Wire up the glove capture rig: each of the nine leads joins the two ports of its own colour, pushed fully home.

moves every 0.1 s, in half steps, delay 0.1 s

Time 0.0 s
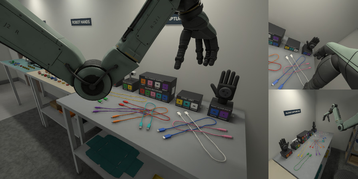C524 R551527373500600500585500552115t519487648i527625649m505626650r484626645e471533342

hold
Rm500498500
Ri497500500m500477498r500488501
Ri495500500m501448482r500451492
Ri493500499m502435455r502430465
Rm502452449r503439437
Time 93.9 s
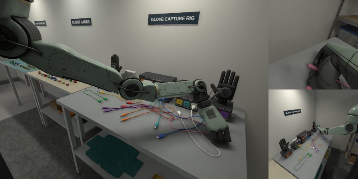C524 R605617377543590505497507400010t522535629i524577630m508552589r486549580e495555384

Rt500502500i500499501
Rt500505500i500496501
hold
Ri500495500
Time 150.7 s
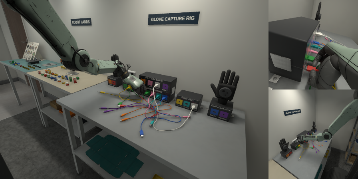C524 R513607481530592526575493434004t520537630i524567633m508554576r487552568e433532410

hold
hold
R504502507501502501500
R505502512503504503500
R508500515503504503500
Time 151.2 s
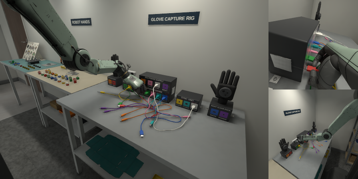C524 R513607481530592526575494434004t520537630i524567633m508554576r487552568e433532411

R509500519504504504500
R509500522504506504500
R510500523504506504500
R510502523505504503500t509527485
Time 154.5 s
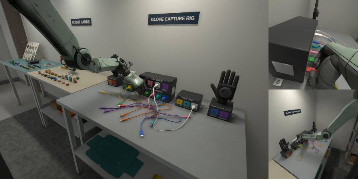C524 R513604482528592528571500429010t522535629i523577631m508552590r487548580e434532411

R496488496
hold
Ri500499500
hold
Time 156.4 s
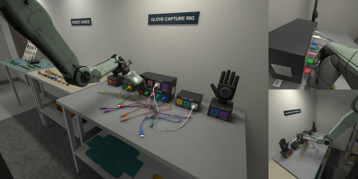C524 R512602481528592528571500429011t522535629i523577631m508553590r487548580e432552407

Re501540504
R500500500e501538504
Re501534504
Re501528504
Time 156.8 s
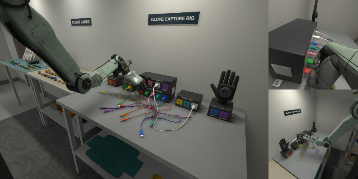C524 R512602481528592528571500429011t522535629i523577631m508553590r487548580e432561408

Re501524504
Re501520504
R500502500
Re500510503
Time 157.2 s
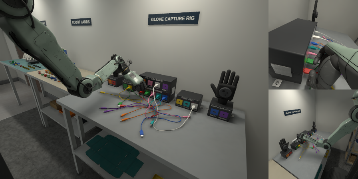C524 R512602481528592528571500429011t522535629i523577631m508553590r487548580e432567409

hold
hold
hold
hold
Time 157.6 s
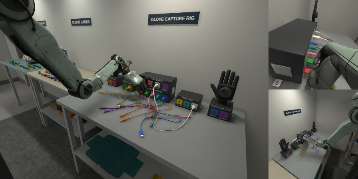C524 R512602481528592528571500429011t522535629i523577631m508553590r487548580e433568409

R499498484500504500500
R499494463499506499500
R501488435499510499500
R503482411500514500500
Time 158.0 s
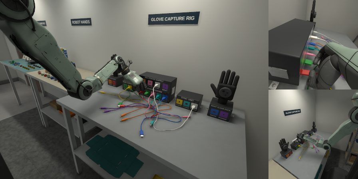C524 R512601477529592527569500428011t522535629i523577631m508553590r487548580e432569407

R510476391501518499500
R519476381500524500500
R540482383499528499500
R562486393499530499500
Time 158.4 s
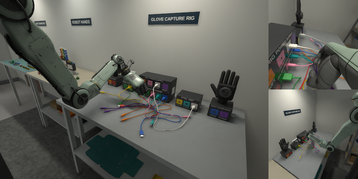C524 R514596455533591524559500419011t522535629i523577631m508553590r487548580e430575396

R584494405499534499500
R604498415499536499500
R613506423499536499500
R614514430499536499500
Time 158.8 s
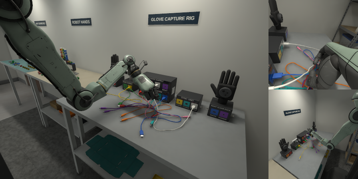C524 R532594433538591515538500407011t522535629i523577631m508553590r487548580e439573393

R605522440499532499500
R596530451497528497500
R583536463497524497500
R569538473499520499500
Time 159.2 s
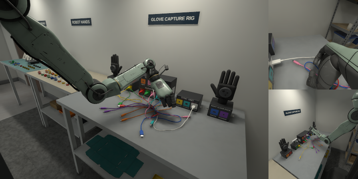C524 R555599419541591505514499401011t522535629i523577631m508553590r487548580e455565396

R551534481500514500500
R527524492501508499500
R510514496
hold
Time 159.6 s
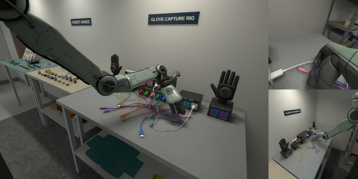C524 R567606414542591500503498400011t522535629i523577631m508553590r487548580e465557399

hold
R501500501
hold
hold
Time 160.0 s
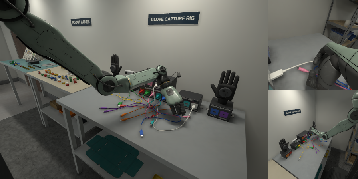C524 R567607414542591500503499400011t522535629i523577631m508553590r487548580e465557398

hold
R506504500i500501500
R514510501
R525518501
R533524500500502500500
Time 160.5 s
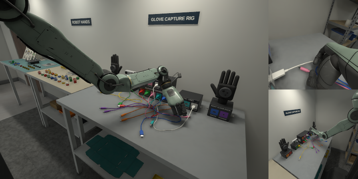C524 R569609414542591500503499400011t522535629i523578631m508553590r487548580e467555399

R530524500
R520524501
R511522501500500500500
R506518500
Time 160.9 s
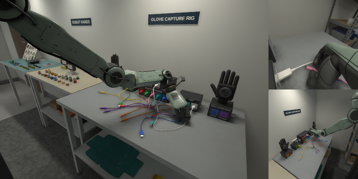C524 R575614415542591499502498400011t522535629i523578631m508553590r487548580e474548402

R503512500
R501510499
hold
R500504500
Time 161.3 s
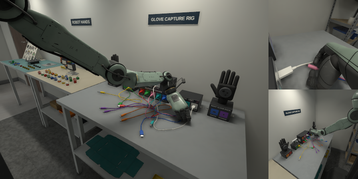C524 R575617415542591499502498400011t522535629i524577631m508553590r487548580e476545403

hold
Ri499500500
hold
Rt500501500i500498500
Rt500504500i501495500
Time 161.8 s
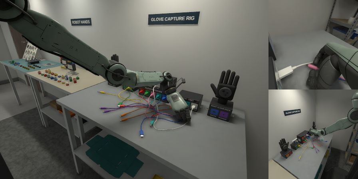C524 R576617415542591499502498400010t523536628i523577630m508553590r487548580e476545403

hold
Ri501495500
Rt499502500i500495500
Ri500495500
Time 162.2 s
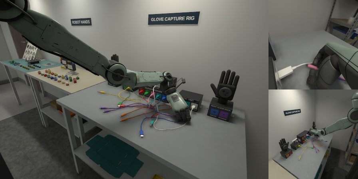C524 R575617415542591499502498400005t523539628i524572631m508553590r487548580e476545403

Rt499502501i500495500
Rt499503501i500499500
Rt499504500
Rt500504500
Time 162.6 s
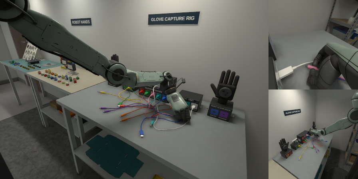C524 R576617415542591499502499400001t523541629i524569631m508553590r487548580e476545403

Rt499500499i500498499
Rt500504498i501494497m500500498r500500498
Rt501509495i502489494m500499496r500500496
Rt501513494i503487493
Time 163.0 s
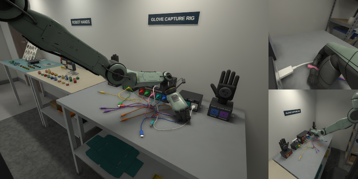C524 R576617415542591499502498400000t523542628i525568630m508553589r487549579e476545403

Rm500500496r500500496
Rm500500496r500500497
Ri500488493m500500496r500500497
Rt501513494m500500496r500501497
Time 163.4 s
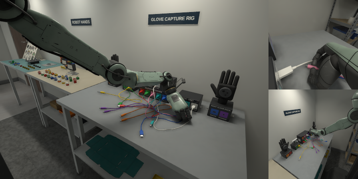C524 R575617415542591499502498400000t523543628i527567630m508552583r487549574e476545403

Rm500500496r500501497
hold
R500500500t502516493i503485492m500500497r500501497
R499494499t502519490i504482489m500501497
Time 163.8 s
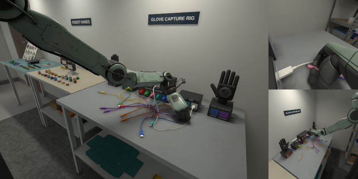C524 R576617415542591499502498400000t523543628i525567630m508552579r487550571e476545403

R494484500r500501498
R486468502t502516492i503484491m500501498r500501498
R473456503t501511494i502488494m500501498r500501498
R461450505500498500500t501510495i502490495r500501498
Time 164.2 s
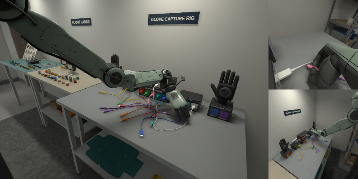C524 R573612415542591499502499400000t523543629i525566631m508553576r487551568e473549402

R454448506500496500500t501513494i502488493
R447446507499496499500t502515493i503486492r500501500
R435448515499494499500t502517491i503484490m500500501
R424452523499490501500t503518490i504482489
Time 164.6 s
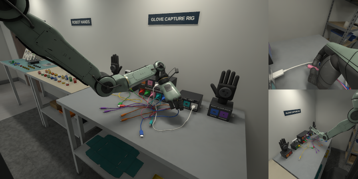C524 R563600416543590501505499400000t522543629i525566631m508554575r487552566e463558399

R412458534499486501500t503520488i504481487
R400470550500480500500t503521488i504480487
R396484567500474500500i504480487
R398492578499466501500
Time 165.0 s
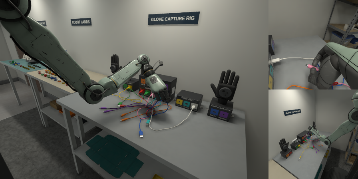C524 R542592425542590507518499402000t522543629i525566631m508554576r487552567e449567397

R405496588500456503500
R420494599501448501500
R441490604501442501500
R465488604501440501500
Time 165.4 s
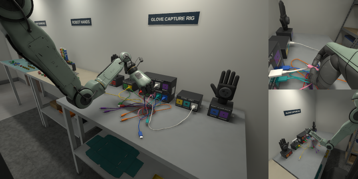C524 R523590446537591520551499414000t522543629i525566631m508554576r487552567e435573396

R484490593501448501500
R497494575503462500500
R506498551503478500500
R508500530503490500500
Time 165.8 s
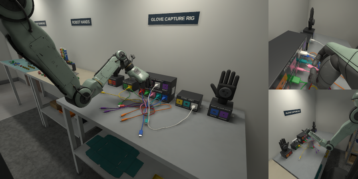C524 R520589465528591532576499435000t522544629i525566631m508554576r487552567e433573398

R506500516t503520489i504481488
Rt502516492i503485491m500501499
R501500501t501511494i502488493m500501498r500500499
Rt501510495i502489494m500500499
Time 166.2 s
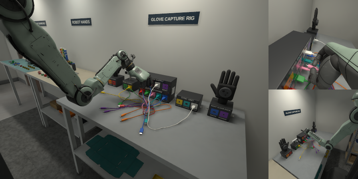C524 R521589468527590533578500437000t522544629i525566631m508554575r487552567e434572399

Rr499500500
Rm500499501r500500501
R501500501499500501500
R505500506497500503500
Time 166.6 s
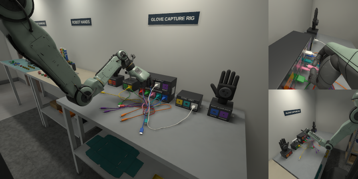C524 R521589468527590533578500437000t522543629i525566632m508554575r486552567e434572399

R511502512496500501500
R515502516494500503500
R516500518496500504500
R513500515
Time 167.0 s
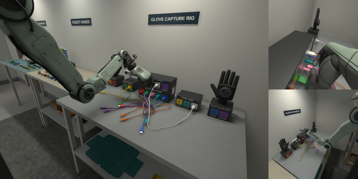C524 R523589470525592530578499437000t522543629i525566632m508554575r487552567e436570403

R508500512
R504500507
R504498504
R503500503
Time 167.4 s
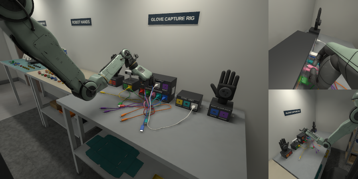C524 R525589472524592530578500437000t522543629i525566632m508554575r487552567e438568405

Rt502513494i503487493
Rt502515492i503486491
Rt502517491i502484490
Rt503519490i500482488
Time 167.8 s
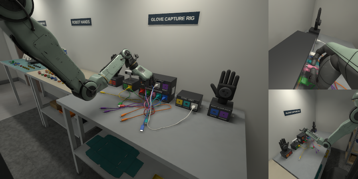C524 R525589472524592530578500437000t522543629i527566632m508554575r487552567e439568405

Rt503515492i501485491
Rt503512494i502488493
Rt503513493i502487492
R501498501t502515492i501484491
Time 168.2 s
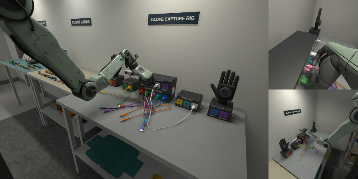C524 R525589472524592530578500437000t522544629i527566632m508554575r487552567e439568405

Rt503516491i501484490
Rt503514493i502486492
Rt503516492i503484490
R501498504t503518490i502482488
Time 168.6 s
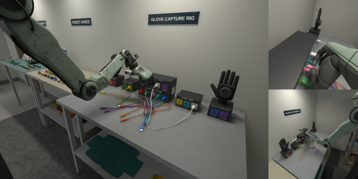C524 R525589472524592530578500437000t522544629i528567632m508554575r487552567e439568406

R504496510500504500500t503521488i501479486
R505496512500508500500t504518490i504481488
R508498515500510500500t505521488i504479486
R509498516500510500500t506523486i505477484
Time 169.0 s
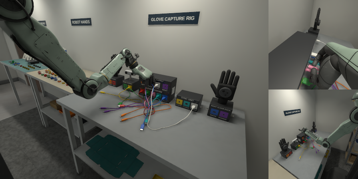C524 R525589474525592529575500434000t520544629i524566632m508554575r487552567e439567407

R509498516500508500500t506525484i506475482
R508498515500506500500t507526483i506474481
hold
hold
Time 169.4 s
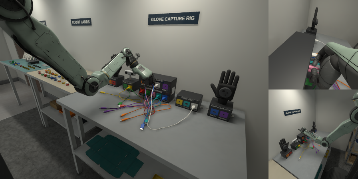C524 R526588475527593527571500430000t518544629i524567632m508554575r487552567e441564410

R505500509t508525484i506475482m500500501r500499501
R504500504t506515491i504485489m500499505r500498504
R501500501t504501497i500500496m500501509r500497509
R499500499t503494500i499508499m500499512r500500508
Rt503493500i499508499m500500511r500499507
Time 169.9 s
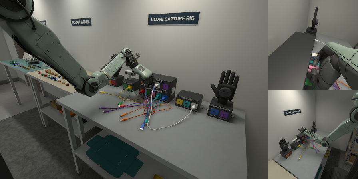C524 R526588475527593527572500430000t519544628i524567631m508553580r487550571e440565410

Rt502493501i499508500m500498507r500499505
Rt501497500i500503500m500500503
Ri500500501m500500501
Rt499501500i500499500
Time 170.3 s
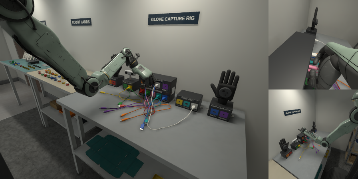C524 R526588475527593527571500430008t523537628i524576631m508552590r487549580e440565410

Ri500499500
R499498499
R497492497m500501500
R495486494
R495480491m500500499
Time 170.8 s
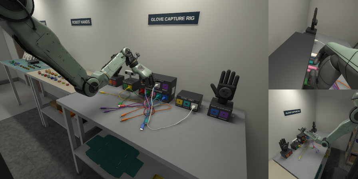C524 R525587474527593527571500430007t522538628i524575631m508553590r487549580e440565410

R496480493
R496484493
R496488496
hold
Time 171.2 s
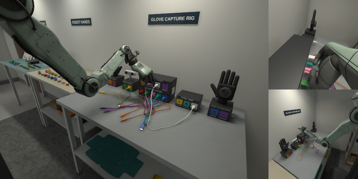C524 R524583472527593527571500430007t522538628i524575631m508552590r487549580e440565410

hold
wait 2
R500502500e499494499
Re496488496
Re496482493
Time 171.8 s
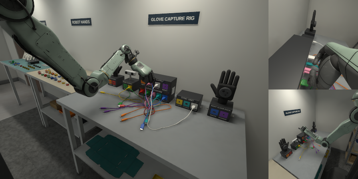C524 R524583472527593527571500430007t522538628i524575631m508552590r487549580e440565410

R500502500e495478491
Re495472491
Re493470490
Re493468490
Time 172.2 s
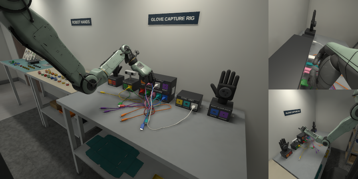C524 R524583472527593527571500430007t522538628i524575631m508552590r487549580e439560408

Re495468491
Re495470491
R500500500e496474493
R500498500e496478496
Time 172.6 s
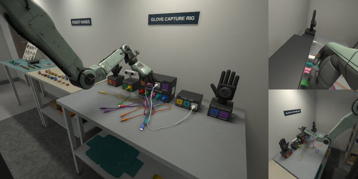C524 R524583473527593527571500430007t522538628i524575631m508552590r487549580e438553406

Re497482497
R500498500
hold
hold
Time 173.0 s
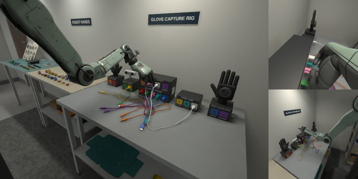C524 R524583473527593527571500430007t522538628i524575631m508552590r487549580e437549406

hold
R496500498500490500500
R490502495500476500500
R482508492501456501500
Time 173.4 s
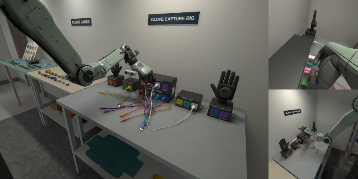C524 R524583473526593528574500432007t522538628i524575631m508552590r487549580e437549405

R475512490501440501500
R472514487501434501500
R474514489501434501500
R474514492501434501500
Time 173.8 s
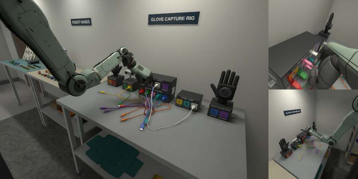C524 R518586471511593535594501467007t522538628i524575631m508552590r487549580e431557391

R474514492501436501500
R475512490501438501500
R476512492501438501500
R475514493500438503500
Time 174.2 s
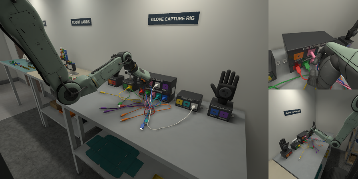C524 R512588469493593536599502515007t522538628i524575631m508552590r487549580e428560381

R475512493500438503500
R473512494499438501500
R473512494499436501500
R472512493499432501500
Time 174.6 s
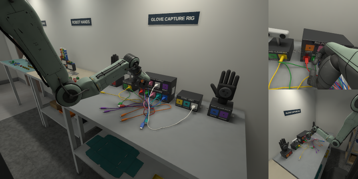C524 R505591467476593528581503559007t522538628i524575631m508552590r487549580e431560379

R472512493499428501500
R469514493497424503500
R465514494497420503500
R462516494496414501500
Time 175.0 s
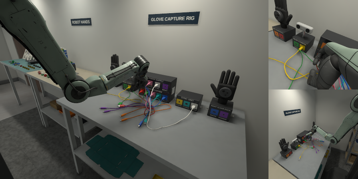C524 R498594465465593511539504592007t522538628i524575631m508552590r487549580e440556382

R461520492496408501500
R458524492497406500500
R458526492497408500500
R458530492496412498500
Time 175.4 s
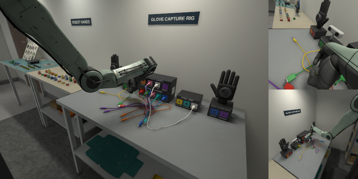C524 R490599462467593485472506596007t522538628i524575631m508552590r487549580e452548393

R461532492496418498500
R466532493497434500500
R476528494499452499500
R489522497499472499500
